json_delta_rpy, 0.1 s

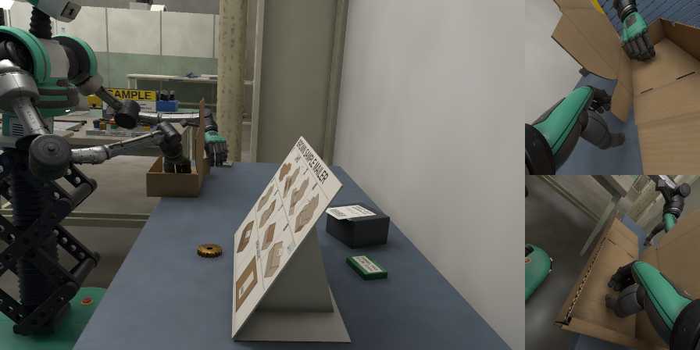R 449 -48 816, 1 1 -100, 8 100 1, 14, tips 16 38 121, 21 67 124, 4 67 124, -12 72 122, -27 74 109. L 562 196 839, 8 -28 -96, -30 91 -29, 55, tips 15 -12 124, 21 -82 125, 4 -82 125, -13 -82 122, -28 -84 109. Base. Camera 659 -1421 1232, 6 96 -26, 100 -5 6

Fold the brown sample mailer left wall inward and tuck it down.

{"right": {"grip": 0.34, "thumb": {"thumb_x": -0.7, "thumb_y": -7.9, "thumb_z": 1.5}, "index": {"index_x": 0.1, "index_y": 4.8, "index_z": 0.6}, "middle": {"middle_x": 0.0, "middle_y": 2.9, "middle_z": 0.9}}, "left": {"position": {"x": -13.6, "y": 2.6, "z": 0.4}, "rotation": {"roll": 0.0, "pitch": 0.0, "yaw": -2.2}, "grip": 0.58}}
